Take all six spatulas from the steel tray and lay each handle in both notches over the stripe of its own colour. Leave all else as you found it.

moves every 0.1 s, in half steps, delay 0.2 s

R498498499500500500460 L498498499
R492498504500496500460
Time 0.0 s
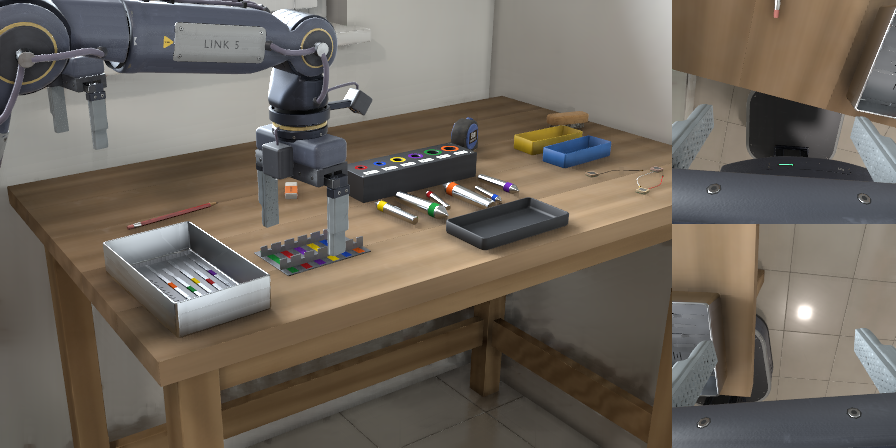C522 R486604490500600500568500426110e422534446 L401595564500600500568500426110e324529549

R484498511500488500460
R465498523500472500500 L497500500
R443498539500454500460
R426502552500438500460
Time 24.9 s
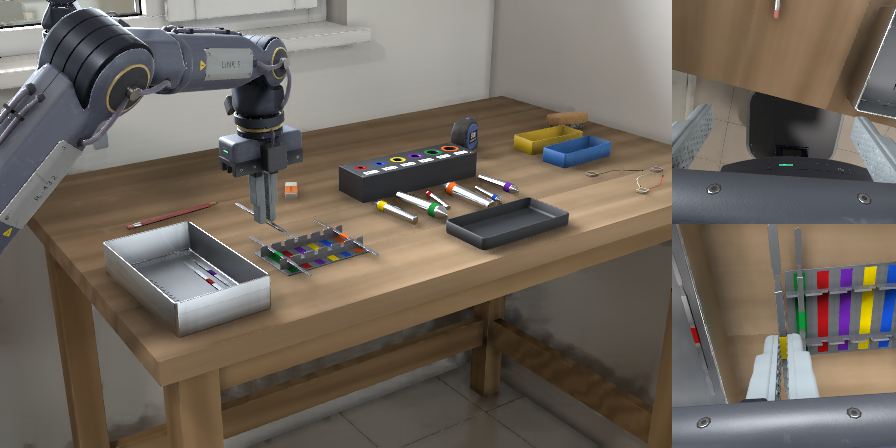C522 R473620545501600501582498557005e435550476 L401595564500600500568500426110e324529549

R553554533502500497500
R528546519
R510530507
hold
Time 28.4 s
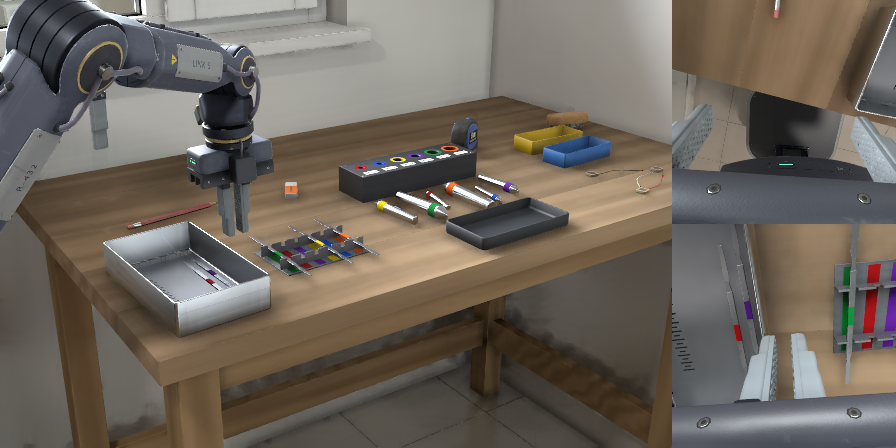C522 R456621533501600501582498557011e426538462 L401595564500600500568500426110e324529549

R479504484
R492502494
hold
hold
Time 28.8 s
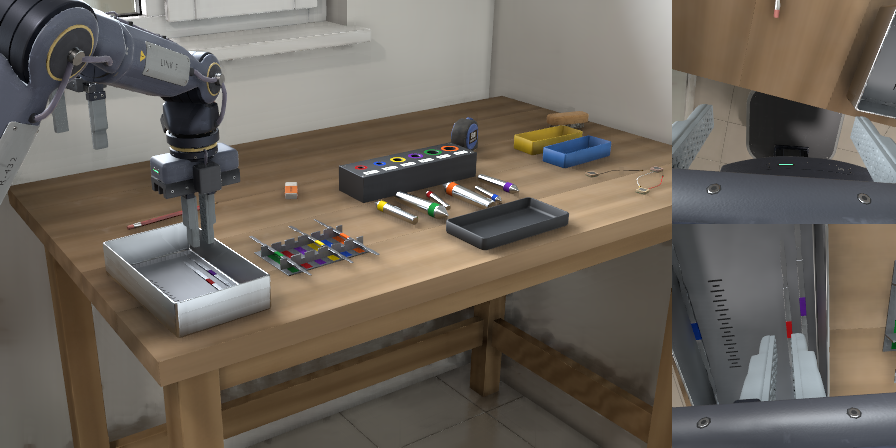C522 R449622528500600501583499556011e424536459 L401595564500600500568500426110e324529549

hold
R500514500
R500530500
R500544497
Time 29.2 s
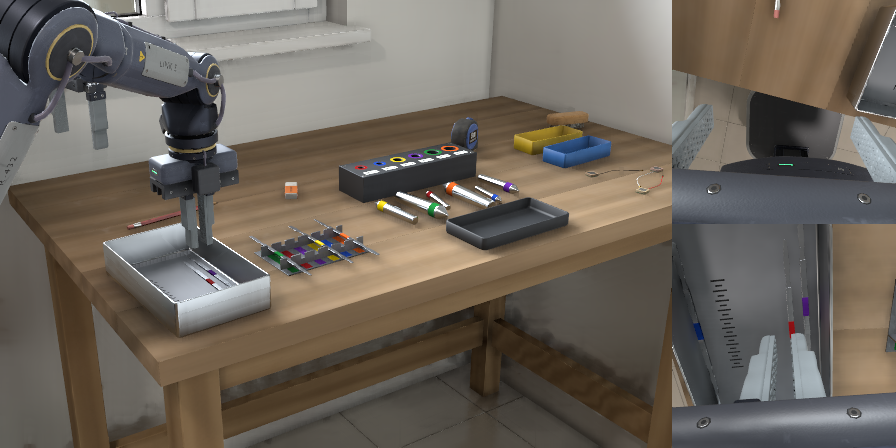C522 R449624528500600500583500556011e424536459 L401595564500600500568500426110e324529549

R498550499
R498544499
R498532499500500500500
R497522498
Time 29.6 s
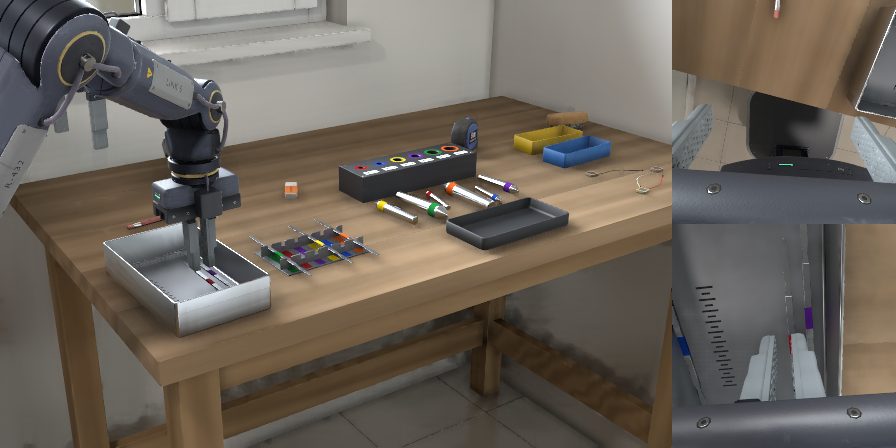C522 R449632528500600500583500556011e426538461 L401595564500600500568500426110e324529549

R498514499
R495506496
R492504494
R489504492
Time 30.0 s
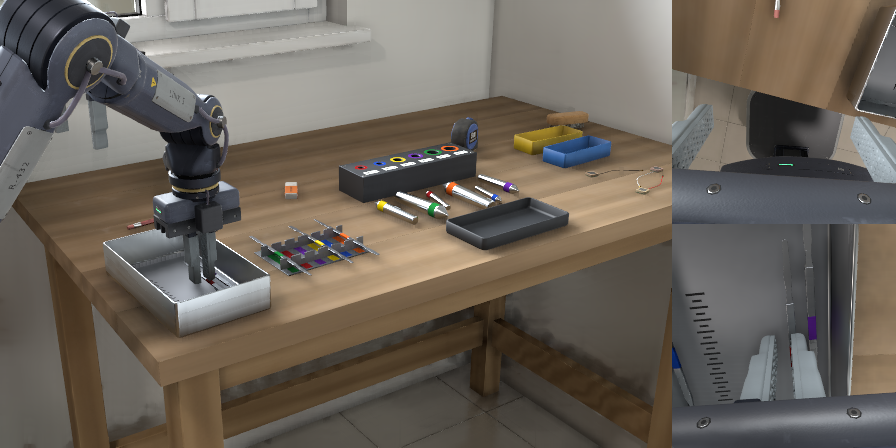C522 R449636528500600500583500556011e427539463 L401595564500600500568500426110e324529549

R487504490
hold
hold
hold
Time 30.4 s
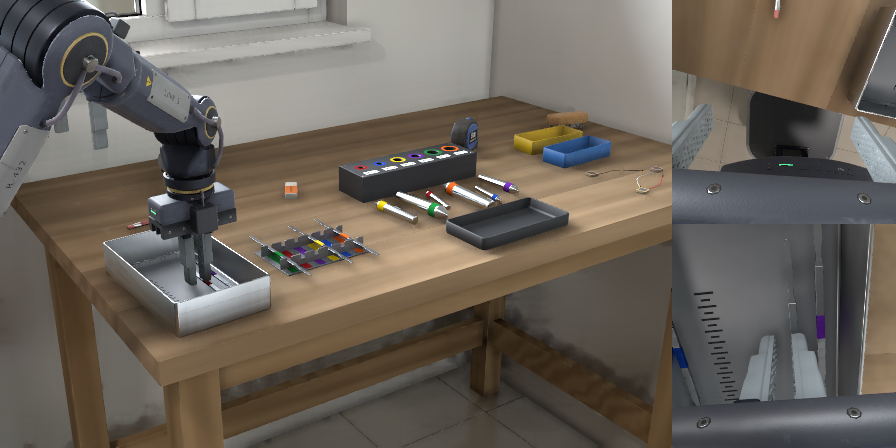C522 R447636527501600501583499556012e426538462 L401595564500600500568500426110e324529549

R498500499
R500494500
R508492499
R515492496
R516498495
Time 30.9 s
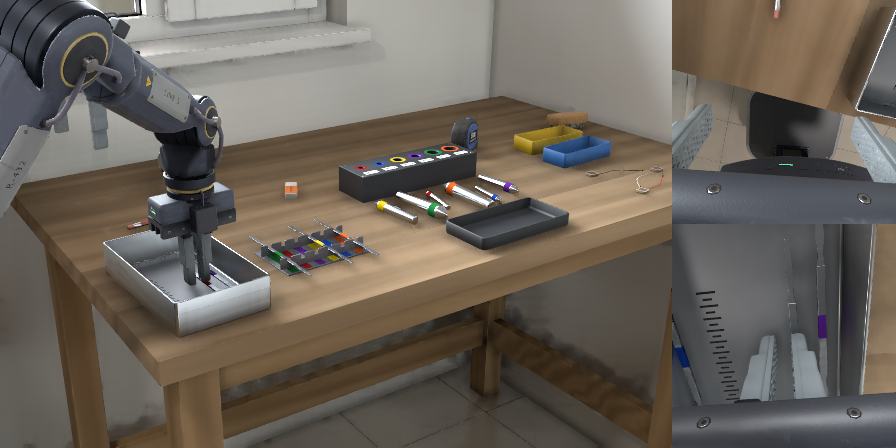C522 R447636527500600500583500556011e427538462 L401595564500600500568500426110e324529549

R511502496
R505506496
R501506498
hold
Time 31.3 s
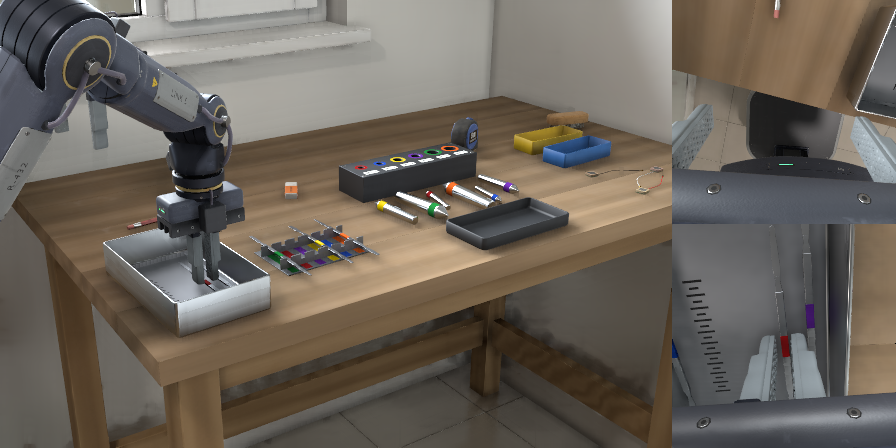C522 R450636526500600500583500556011e428539462 L401595564500600500568500426110e324529549

hold
hold
R498500499500500500496
hold
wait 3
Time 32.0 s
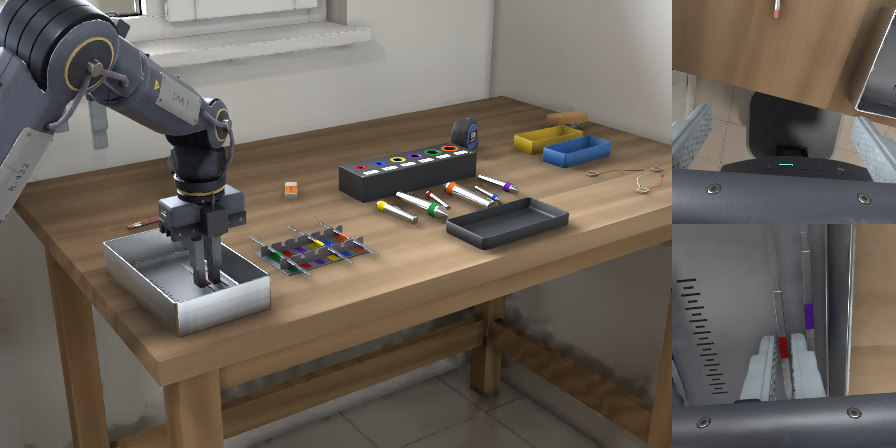C522 R451637526500600500583500556011e428539462 L401595564500600500568500426110e324529549

R500498500500500500497
hold
hold
R498500499500500500504
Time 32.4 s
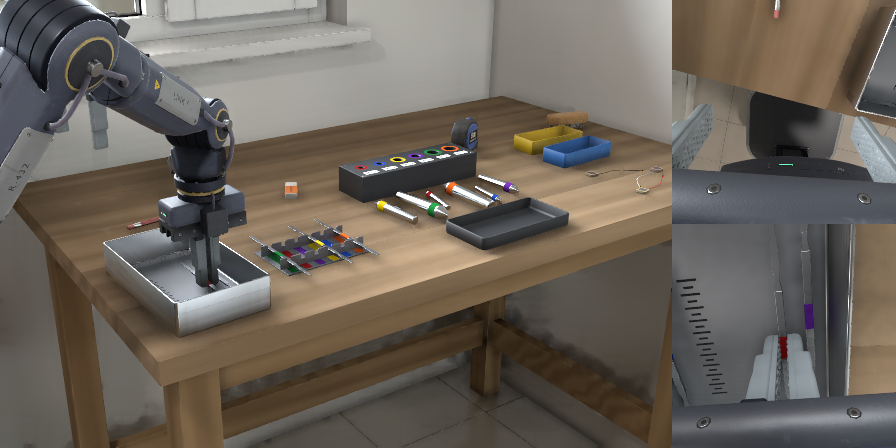C522 R451637526500600500583500556005e428539462 L401595564500600500568500426110e324529549

hold
R498490499
R498476499
R504452505
R516428515
R535426529
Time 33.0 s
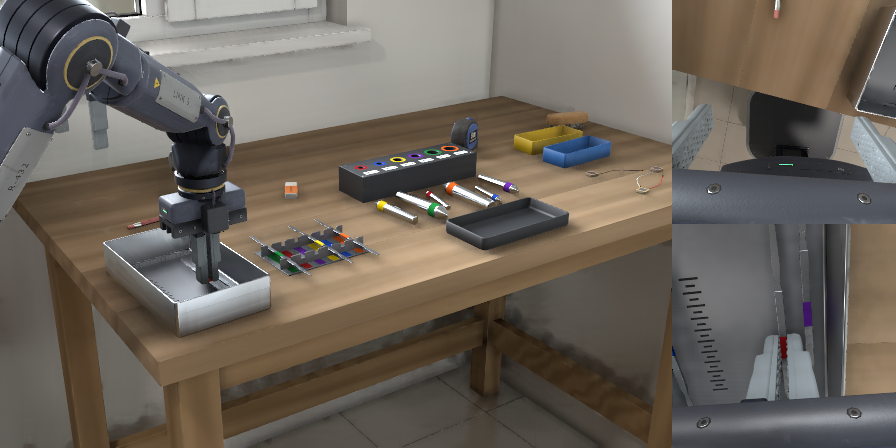C522 R451634526500600500583500556005e427538461 L401595564500600500568500426110e324529549

R559446545
R573476556
R581494562
R577516561
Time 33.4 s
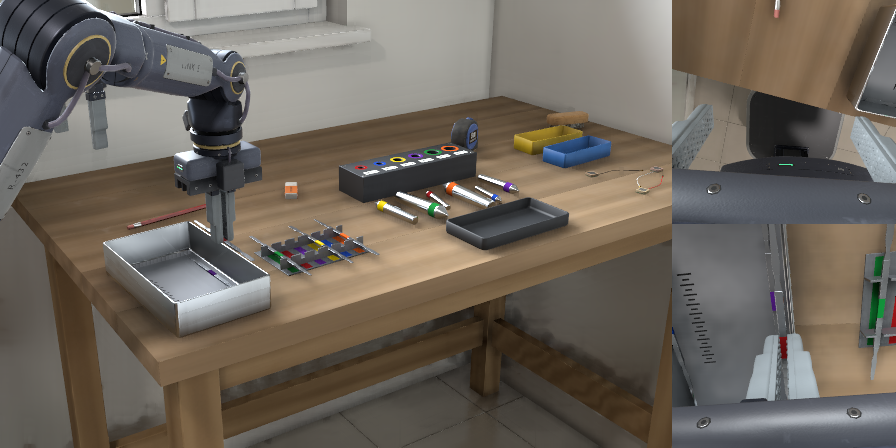C522 R458621532499600500582501557005e428540464 L401595564500600500568500426110e324529549

R572542557
R557554544
R537550528
R518530513
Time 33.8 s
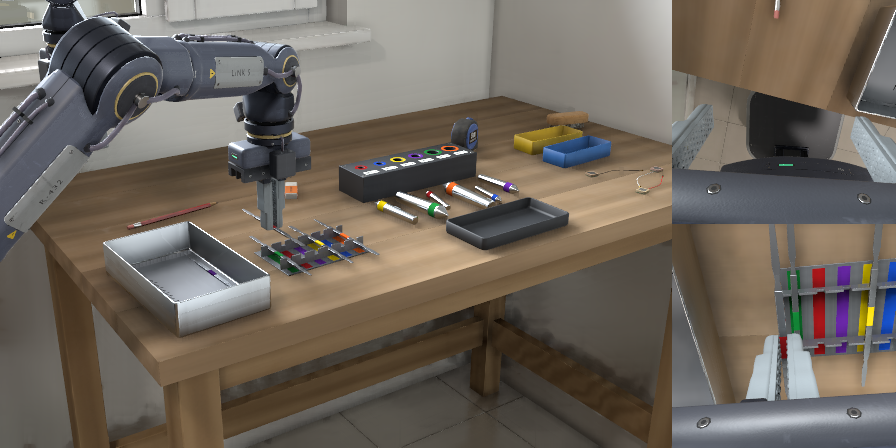C522 R475624545499600500583501556005e436552479 L401595564500600500568500426110e324529549

hold
hold
hold
hold
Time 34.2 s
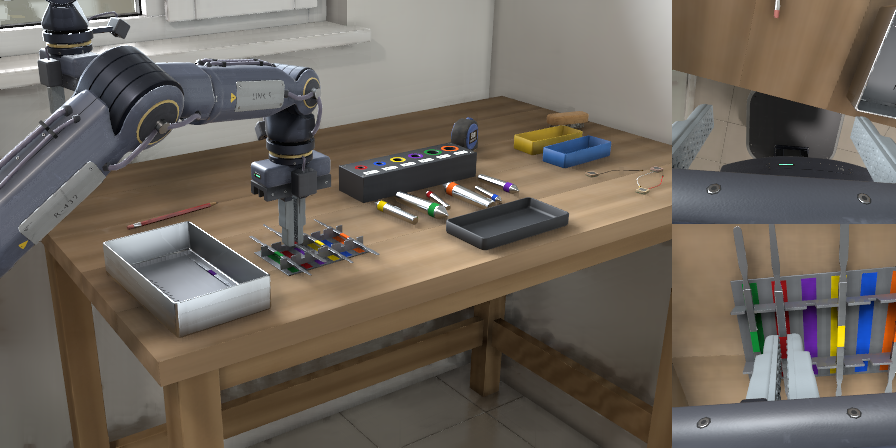C522 R480632549500600500583500556005e439559484 L401595564500600500568500426110e324529549

R498502499
R498504499
R498508499
R498508499
R498510499
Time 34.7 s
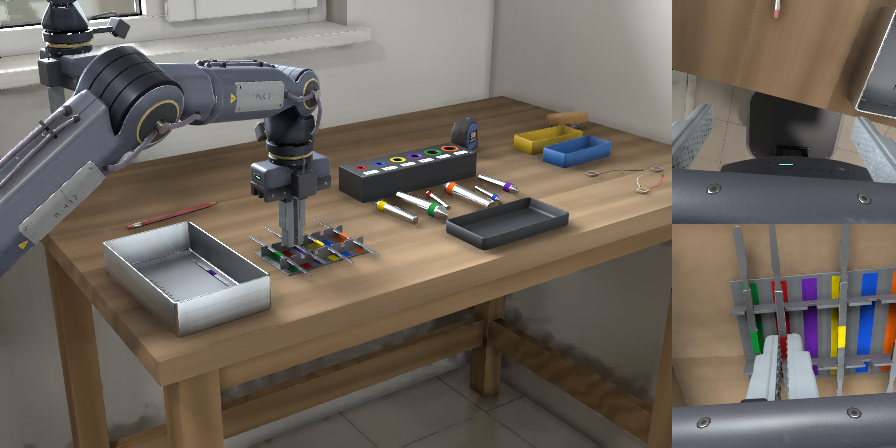C522 R480632549500600500583500556005e439559484 L401595564500600500568500426110e324529549

R498510499
hold
R498502499
hold
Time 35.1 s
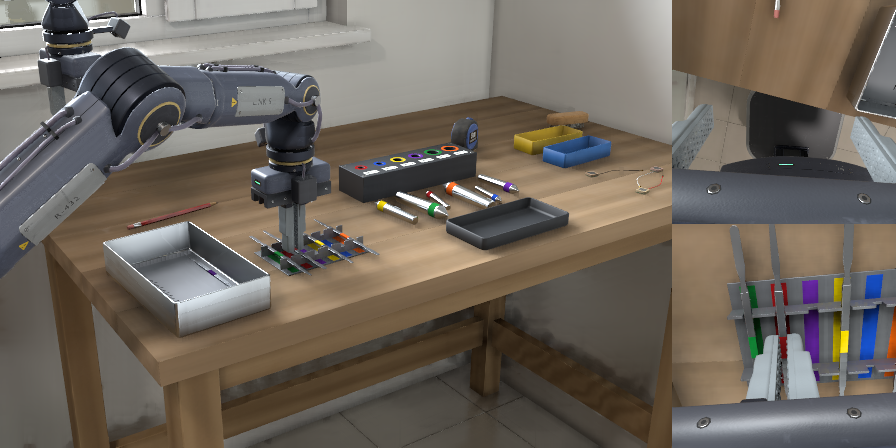C522 R480635549500600500583500556005e439560484 L401595564500600500568500426110e324529549

hold
R498498499500500500510
R498498499500500500506
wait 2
R498496499
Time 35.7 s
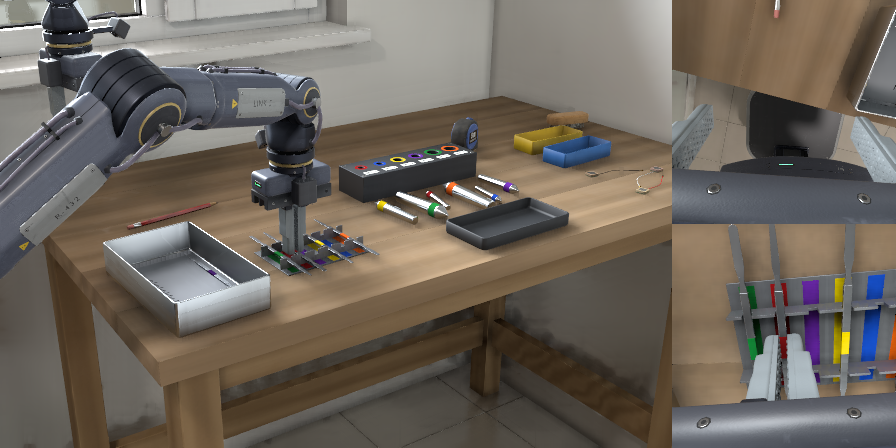C522 R480635549500600500583501556015e440560484 L401595564500600500568500426110e324529549

R497482498
R492466497
R477444490
R459434481
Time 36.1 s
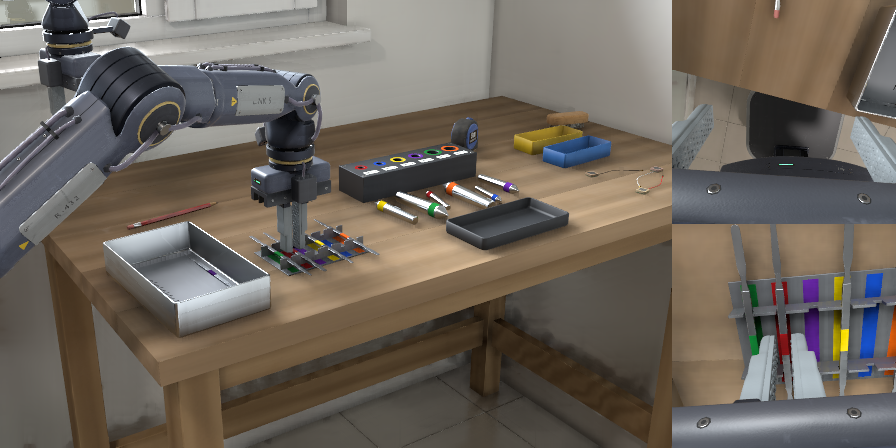C522 R480632549500600500583501556011e439559484 L401595564500600500568500426110e324529549

R435448470
R419474464e472446448
R410490459e471450445
R412496461
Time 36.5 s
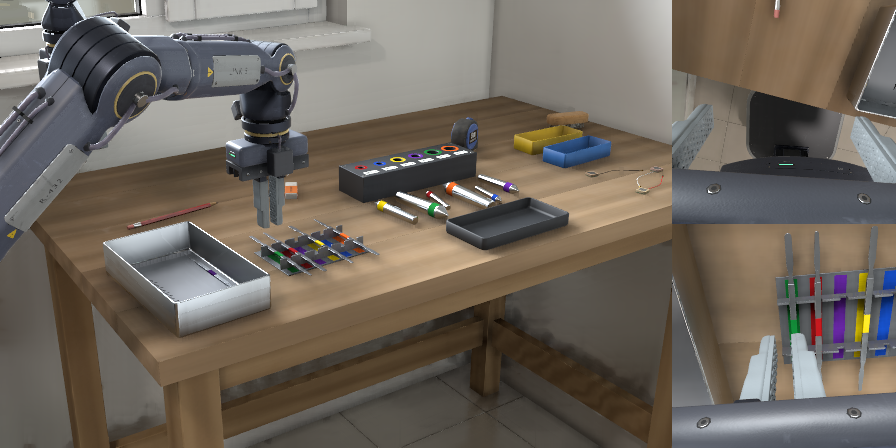C522 R467622544500600500583500556011e433548475 L401595564500600500568500426110e324529549

R421498465500498500500
R433500472
R458502483
R477504490
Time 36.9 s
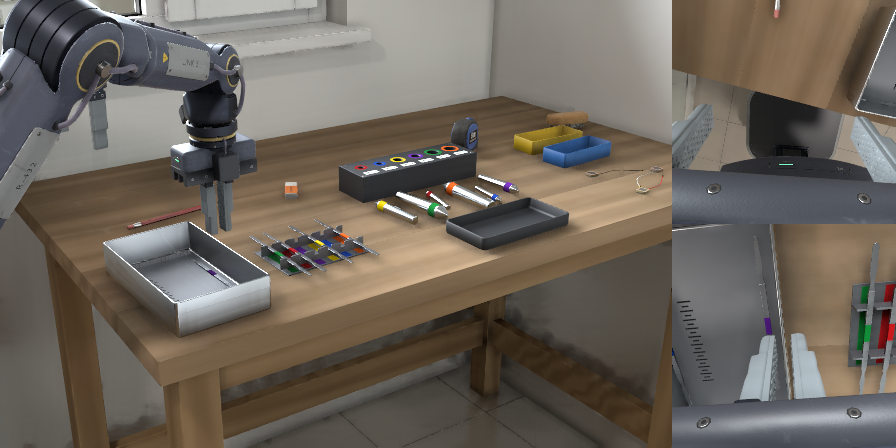C522 R451622537500600500582500557011e427539466 L401595564500600500568500426110e324529549

hold
hold
hold
R498516499500498500500
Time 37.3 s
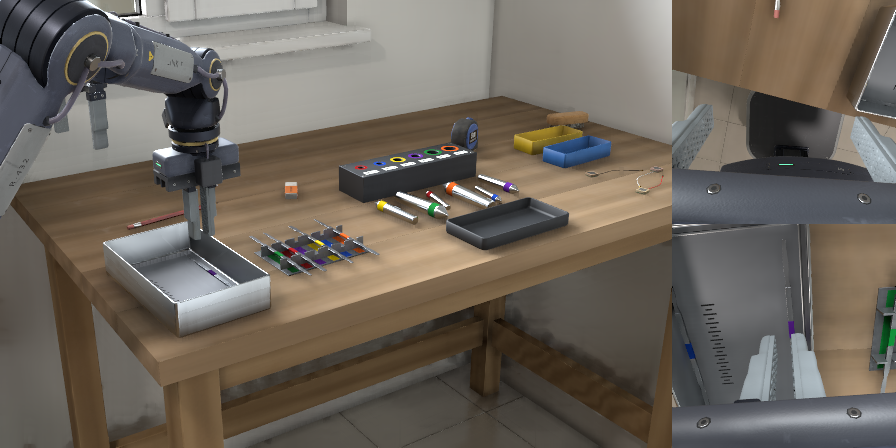C522 R448622535500600500582500557011e426538464 L401595564500600500568500426110e324529549

R498532499
R498546499500498500500
R498550499500498500500
R498542499
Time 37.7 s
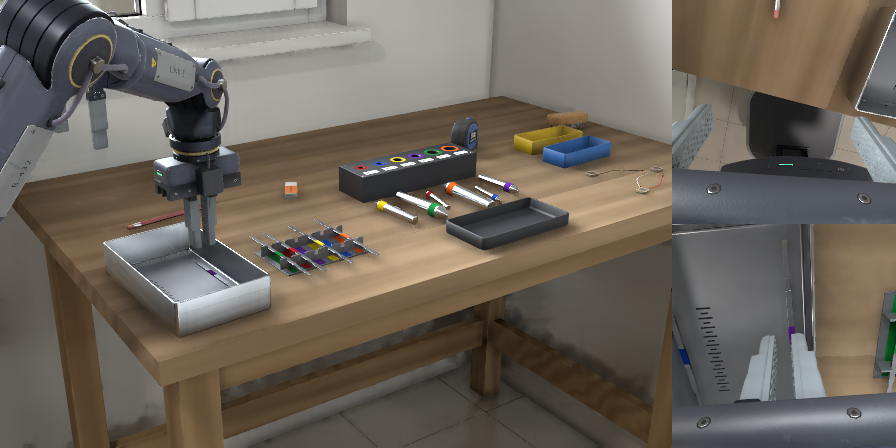C522 R448627535500600500582500558011e427539465 L401595564500600500568500426110e324529549

R500532497
R500522497
R498518499
R494508498
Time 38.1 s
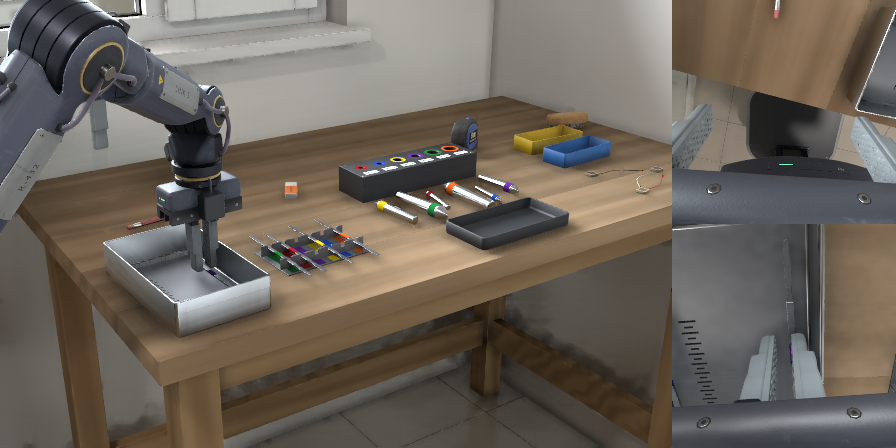C522 R448636535500600500581500559011e429541468 L401595564500600500568500426110e324529549

R492508494
R489508492
R487508490
R487508490
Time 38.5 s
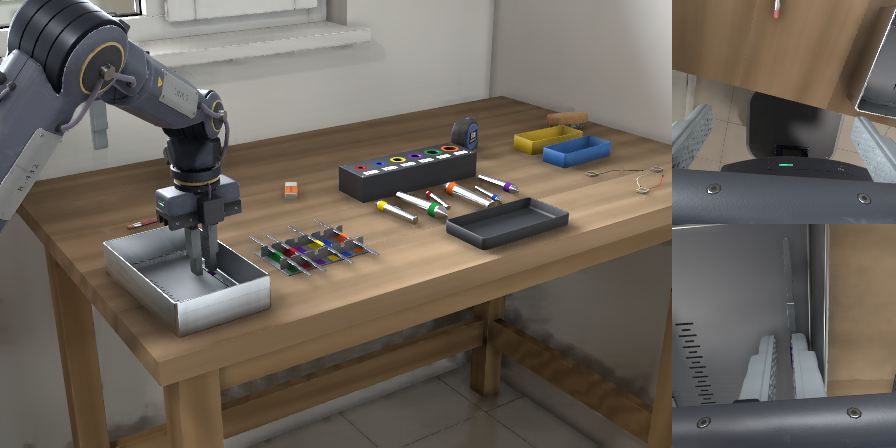C522 R448636535501600501581499558012e429541468 L401595564500600500568500426110e324529549

R487508490
hold
hold
hold
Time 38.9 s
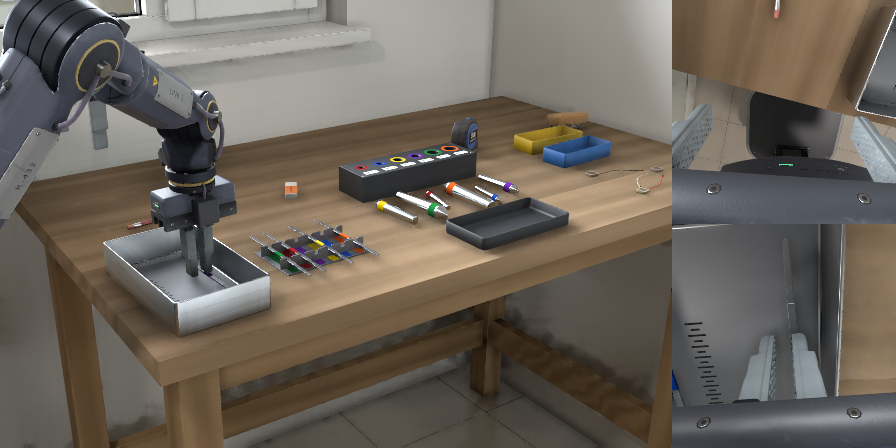C522 R447636534501600501581499558012e428541467 L401595564500600500568500426110e324529549

R497502498
R498496499
R507492498
R515492496
R515496496
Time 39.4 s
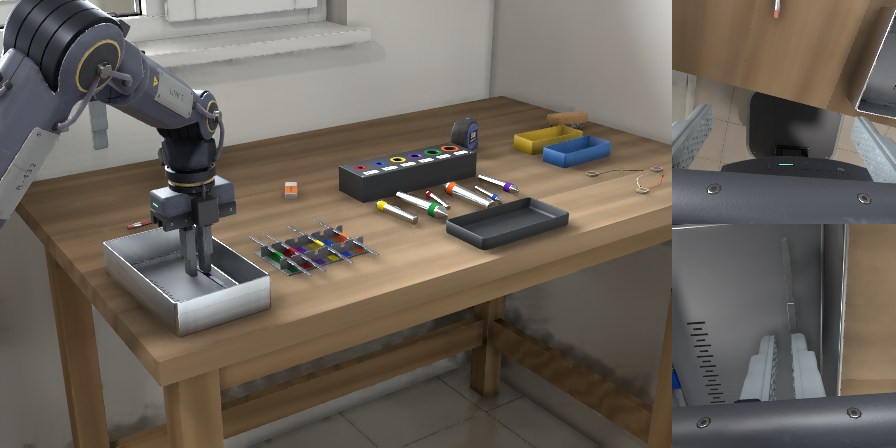C522 R447636534500600500581500559011e428541467 L401595564500600500568500426110e324529549

R511502496
R505506496
R501508498
hold
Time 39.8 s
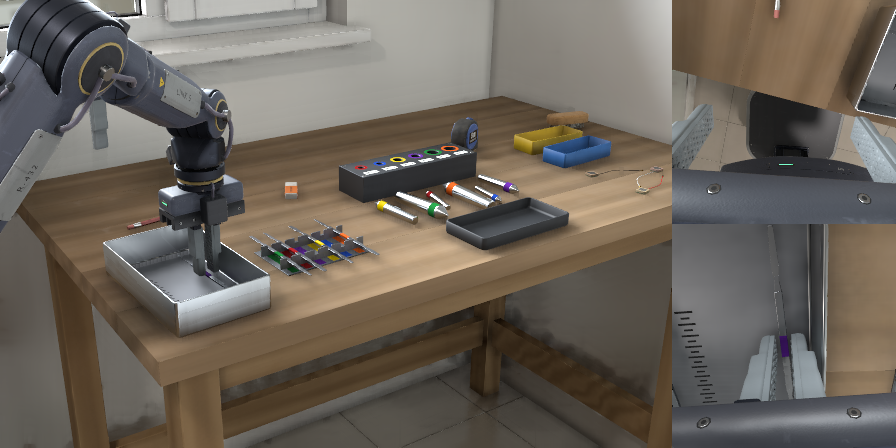C522 R450636533500600500581500559011e429541467 L401595564500600500568500426110e324529549

hold
hold
R498498499500500500496
hold
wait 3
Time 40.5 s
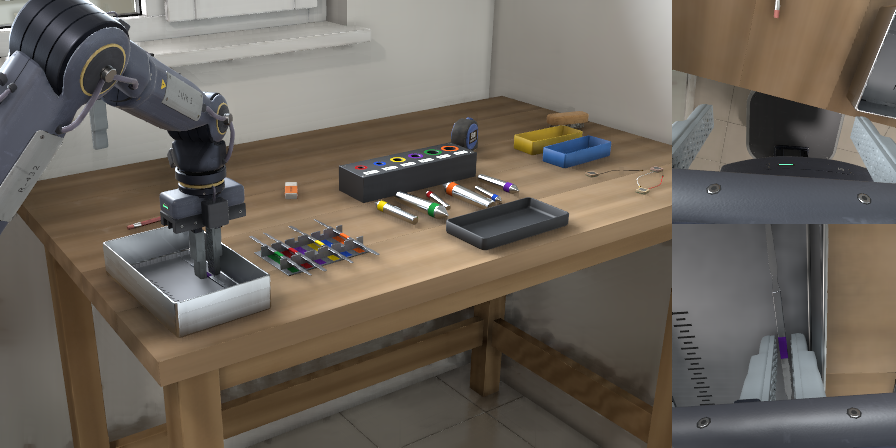C522 R450637533500600500581500559011e429542467 L401595564500600500568500426110e324529549

R498500499500500500497
hold
hold
R498492499500500500504
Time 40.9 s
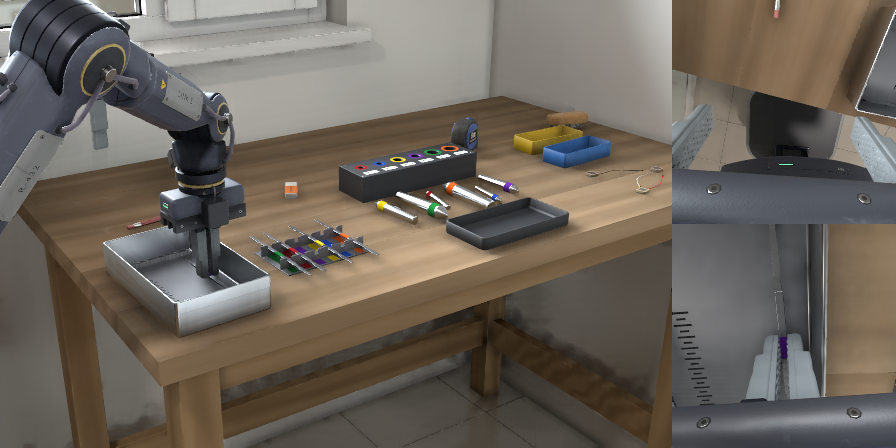C522 R450637533500600500581500559005e429542467 L401595564500600500568500426110e324529549

R498476499
R502452501
R506428505
R525426514
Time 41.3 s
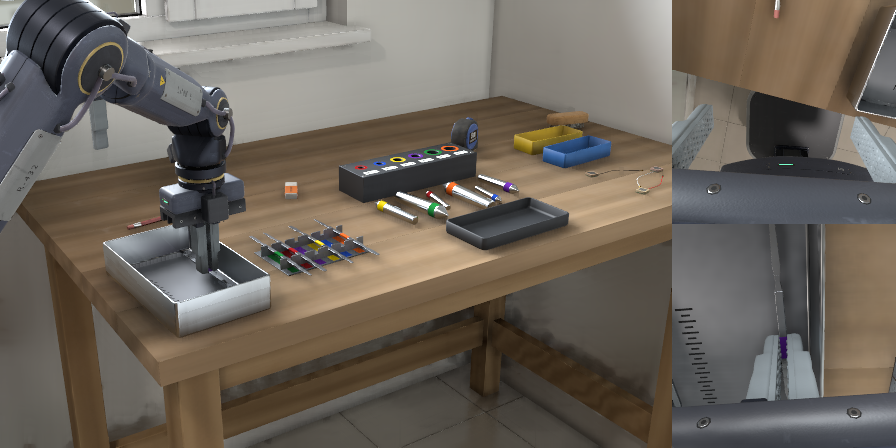C522 R450634533500600500581500558005e429541466 L401595564500600500568500426110e324529549

R553446530500502500500
R582474544
R603494556500502500500
R608516559501502498500
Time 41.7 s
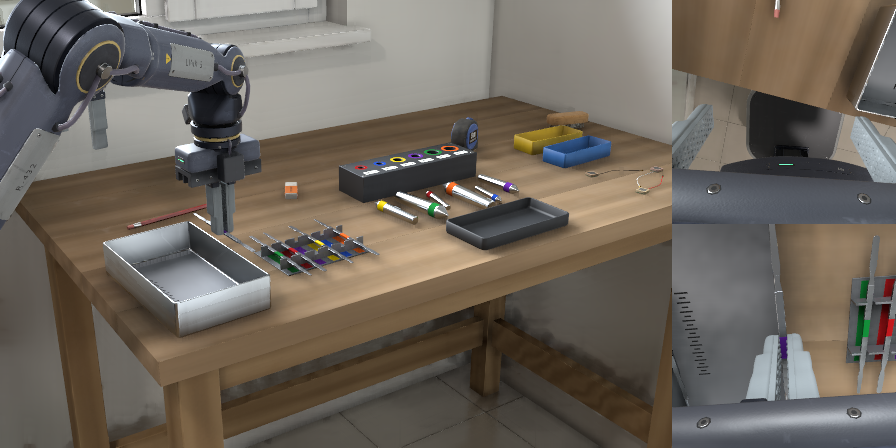C522 R461621539499600500582501558005e430543470 L401595564500600500568500426110e324529549

R603544556
R580554543501502498500
R552548527
R526530512
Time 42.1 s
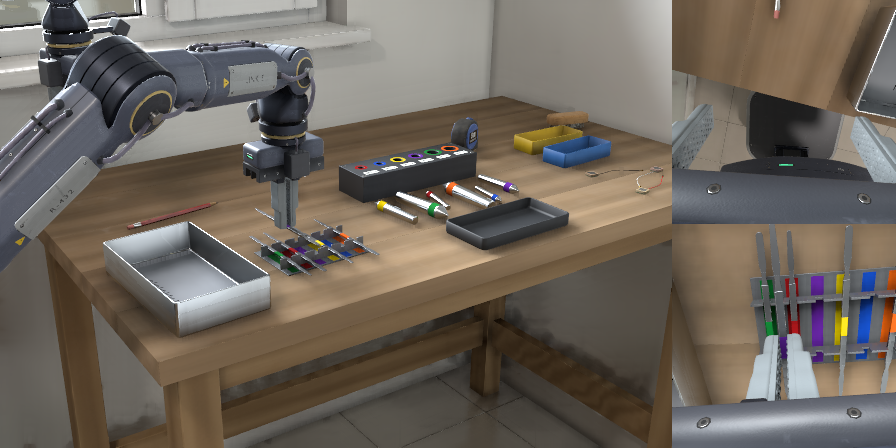C522 R481628551499600500582501557005e439561486 L401595564500600500568500426110e324529549

R509512504 L497498498
R502502501501502498500
hold
hold
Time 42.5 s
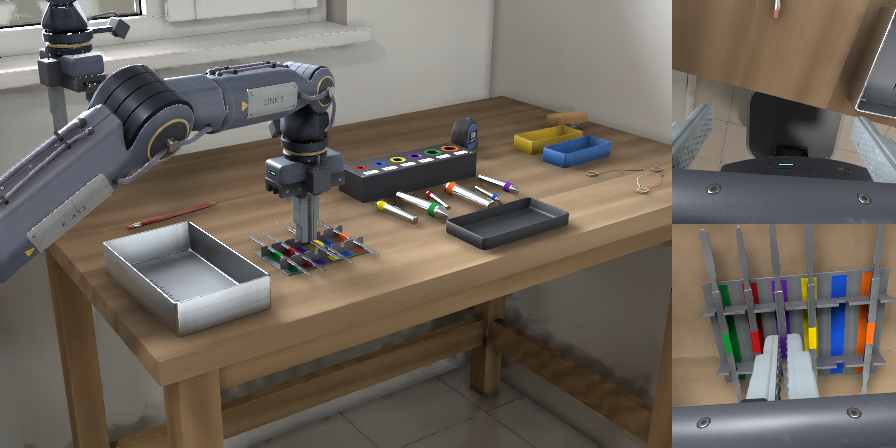C522 R485632553499600500583500557005e441565489 L401595564500600500568500426110e324529549

R497500498
R497502498
R497506498
R498508499
R498510499
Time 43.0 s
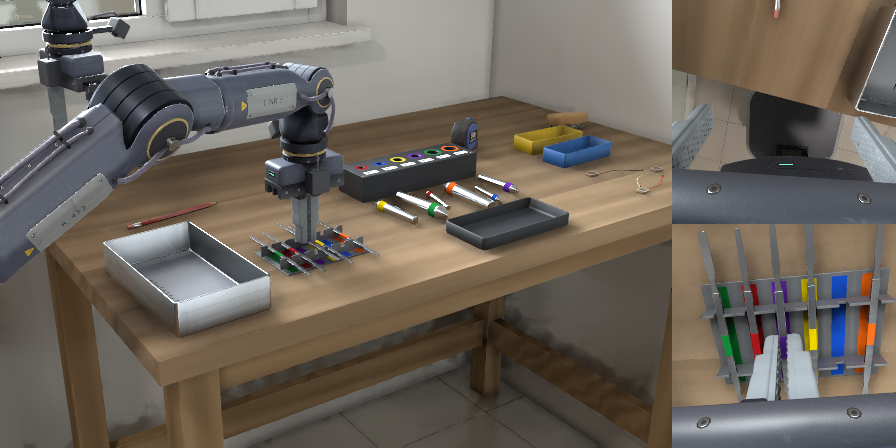C522 R485632553500600500583500556005e441565488 L401595564500600500568500426110e324529549

R498510499
R498506499
R498502499
hold
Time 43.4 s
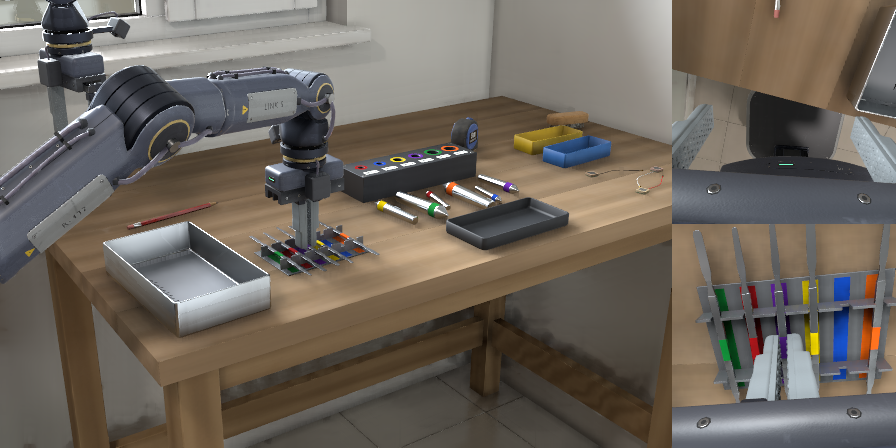C522 R485635553500600500583500556005e441566488 L401595564500600500568500426110e324529549

hold
hold
R498498499498500499510
R498498499498500499506
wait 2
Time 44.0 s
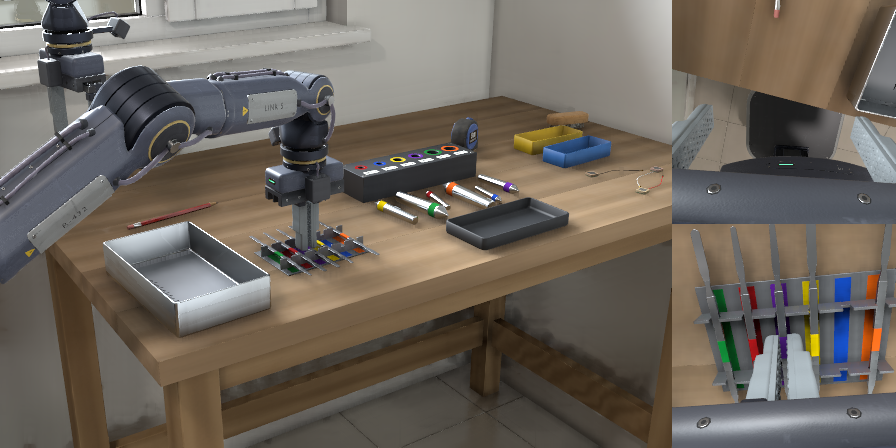C522 R485635553500600500583500556005e441566489 L401595564500600500568500426110e324529549

hold
hold
R498496499
R497484498500498500500
R492466494500494500500
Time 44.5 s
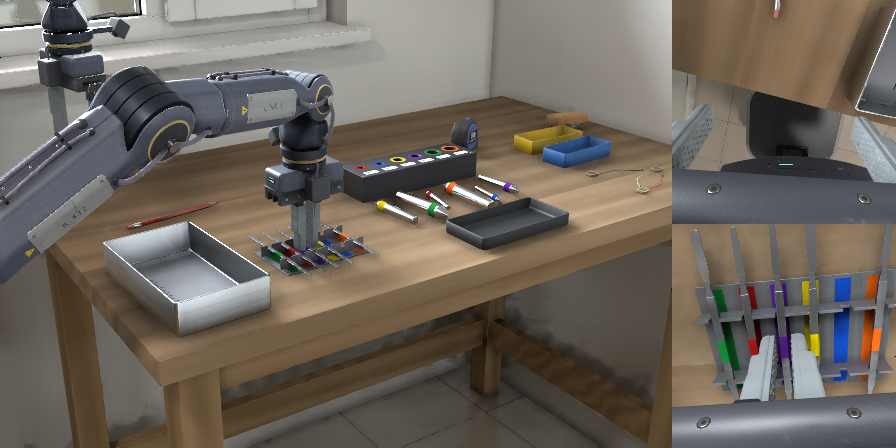C522 R485635553500600499583500556011e441566489 L401595564500600500568500426110e324529549

R476442485503482500500
R459428471500466500500
R435442456500448500500
R421470445500434500500
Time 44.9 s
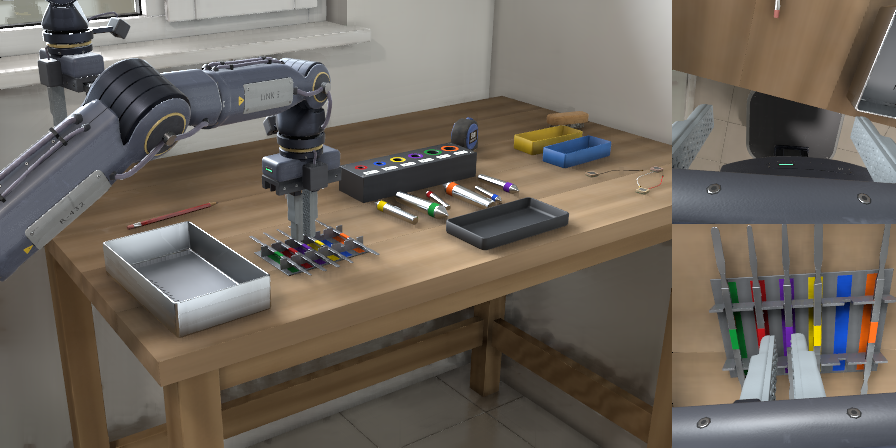C522 R483629552500600500579500561011e440562486 L401595564500600500568500426110e324529549

R412488438500426500500
R412496438499424502500
R407498437499422502500
R410498437499422502500
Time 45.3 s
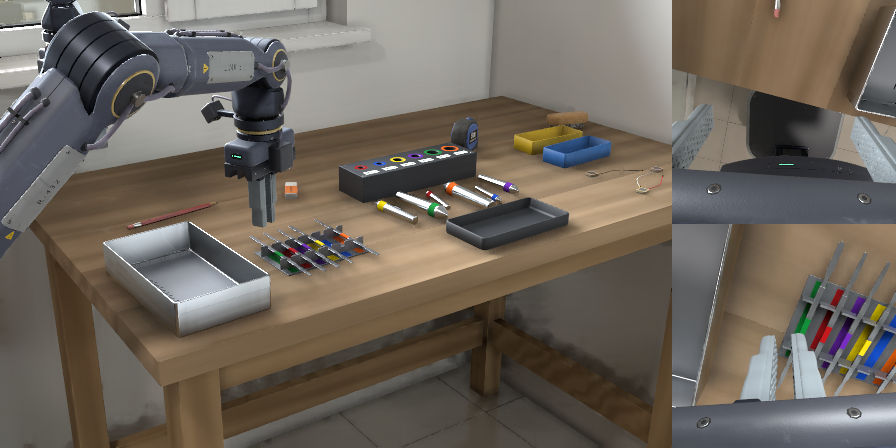C522 R468621541501600500545499589011e434547471 L401595564500600500568500426110e324529549

R408498435500420500500
R412498438500424500500
R415500443499428502500
R426502449499438502500
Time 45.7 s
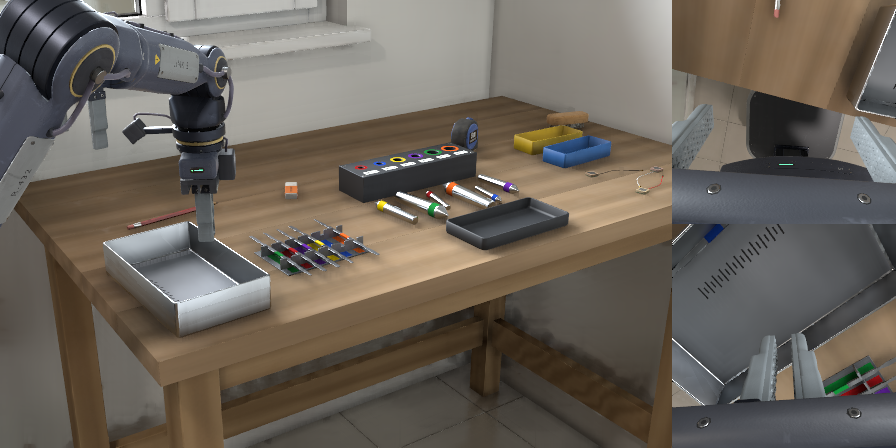C522 R449621528501600500489500599011e428538455 L401595564500600500568500426110e324529549

R449504464499458502500
R469504479499474502500
R486502492
hold
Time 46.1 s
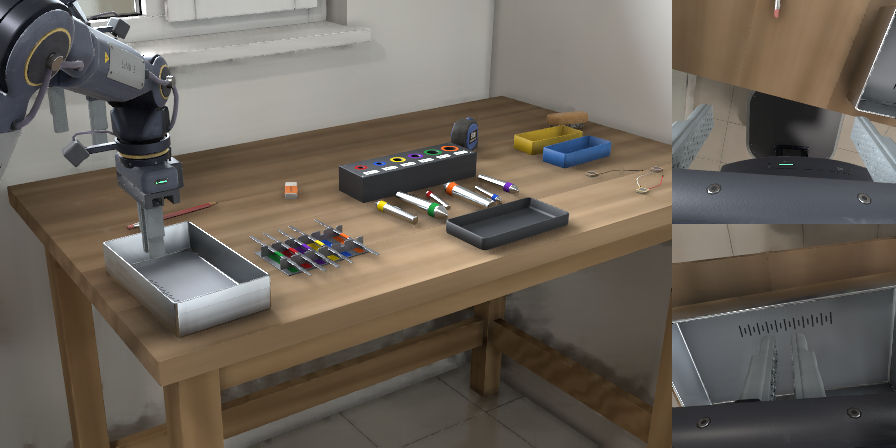C522 R434621517501600500447501585011e422534445 L401595564500600500568500426110e324529549

hold
R498516499502498501500
R498534499502496501500
R497548498
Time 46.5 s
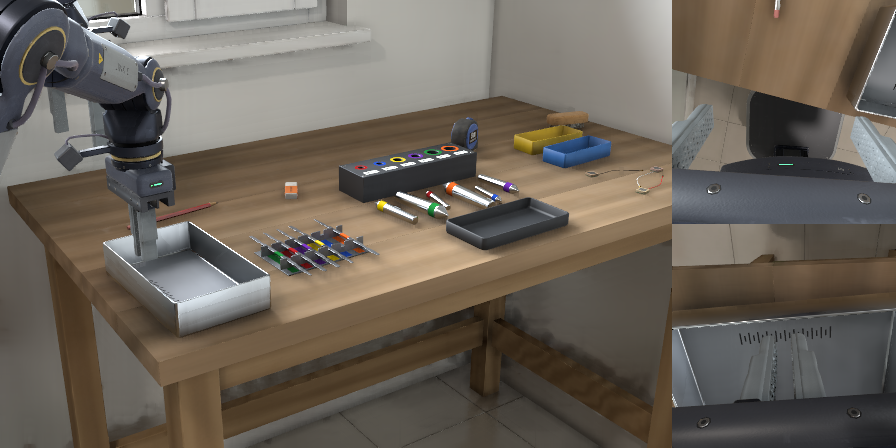C522 R432622516500600500443500582011e421534444 L401595564500600500568500426110e324529549

R497554498500498500500
R495548496
R495534496
R495522496
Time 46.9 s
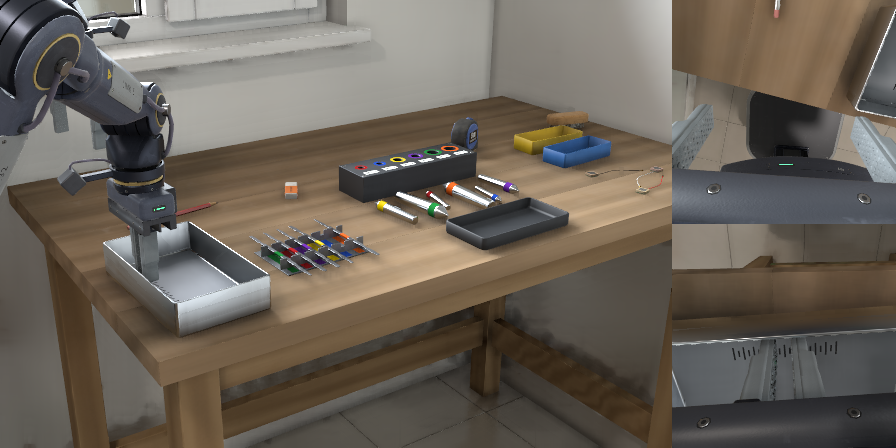C522 R432631516499600500441500581011e425535447 L401595564500600500568500426110e324529549

R497514498
R500508500
R503506502
R508506506
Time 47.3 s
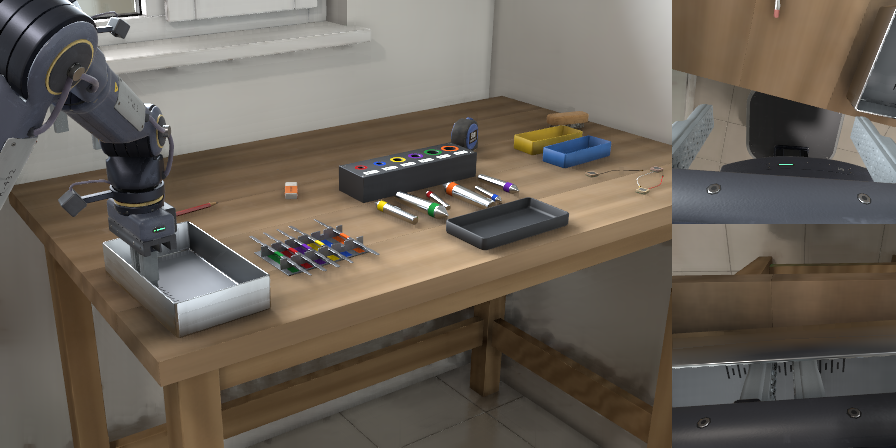C522 R432636515500600500441500581011e426537449 L401595564500600500568500426110e324529549

R510506507
R508500503
R503496500
R495492496
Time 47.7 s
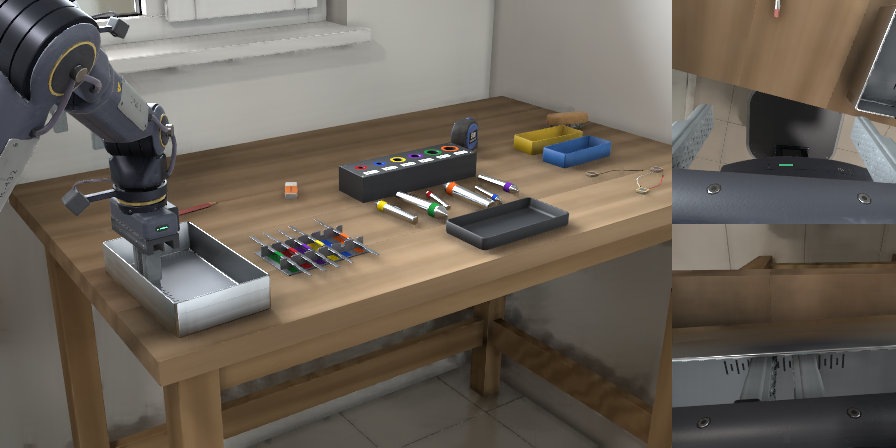C522 R433636516499600500441500581011e427537450 L401595564500600500568500426110e324529549

R489492494
R491496496
R494502495
R497506498
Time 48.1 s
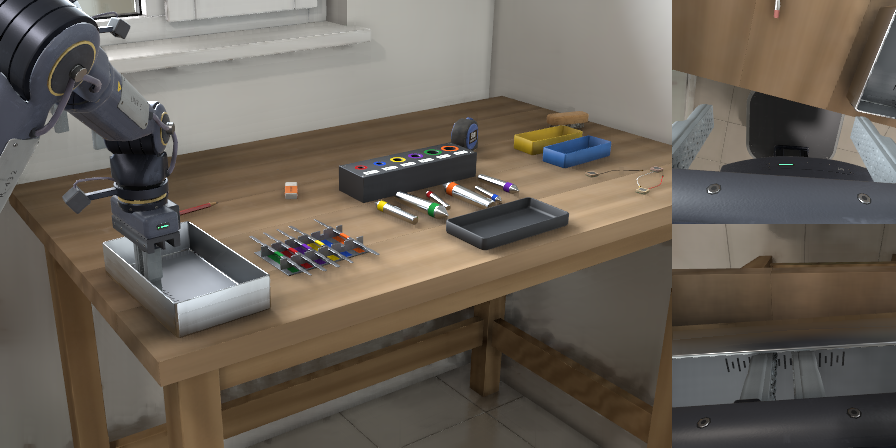C522 R432635516500600500441500581011e426537449 L401595564500600500568500426110e324529549

R498510499
R503506502
R508506506
R514506511
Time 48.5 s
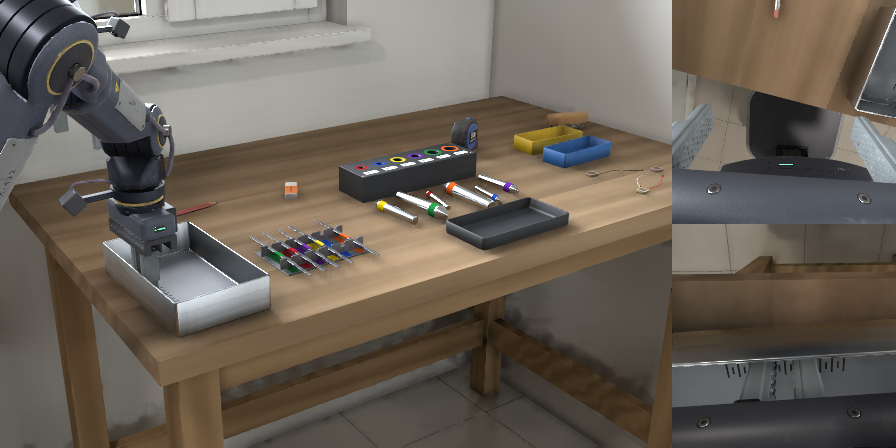C522 R432636516500600500441500581011e426537449 L401595564500600500568500426110e324529549

R518506513
R519506512
R516506509
R506498505
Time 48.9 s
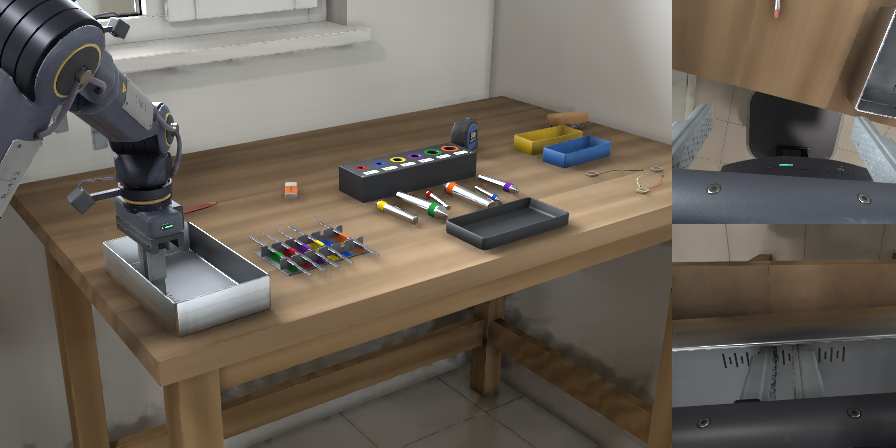C522 R434636518499600500441500581011e428538451 L401595564500600500568500426110e324529549

R502492501501504498500
R498488499501528498500
R497486498501558498500
R497490498500586500500
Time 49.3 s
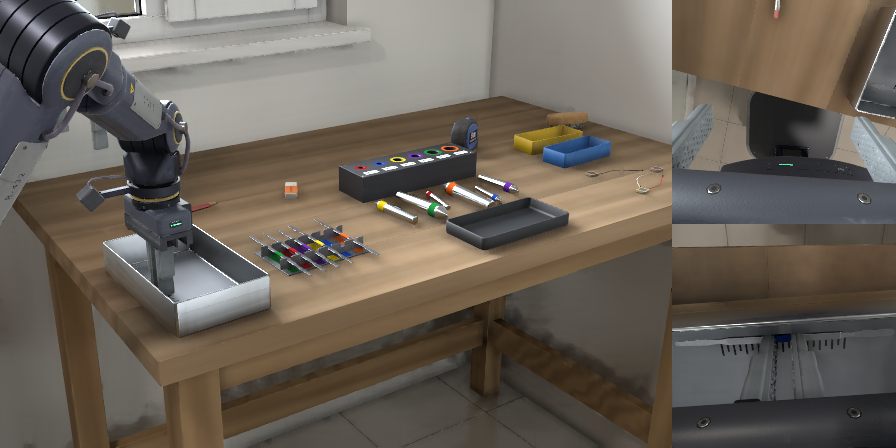C522 R436636519500600500442500581011e429538451 L401595564500600500568500426110e324529549

R494494498500604500500
R494496498500612500500
R494498495500612500500
R493502492500608500500
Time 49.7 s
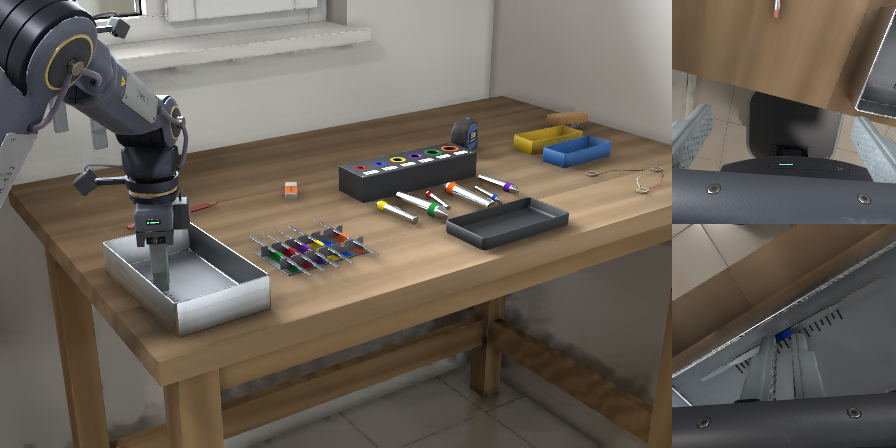C522 R436634519500600500506500600011e424535452 L401595564500600500568500426110e324529549

R490504493500594500500
R492502494500568500500
R495502496500544500500
R497502498500522500500
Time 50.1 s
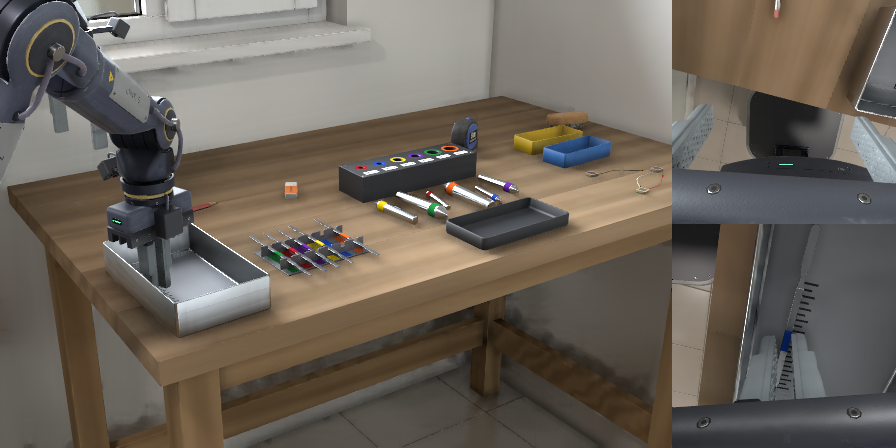C522 R435635518500600500567500574011e421534453 L401595564500600500568500426110e324529549

hold
hold
R498498499500500500500
hold
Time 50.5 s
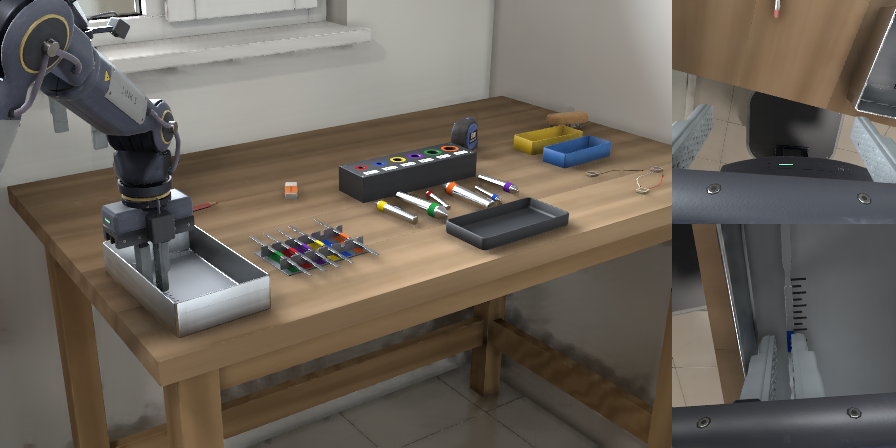C522 R434635517500600500581500559011e420533453 L401595564500600500568500426110e324529549

R500500503
R502500504
R502502504
R503504502
R502506501
R500506500
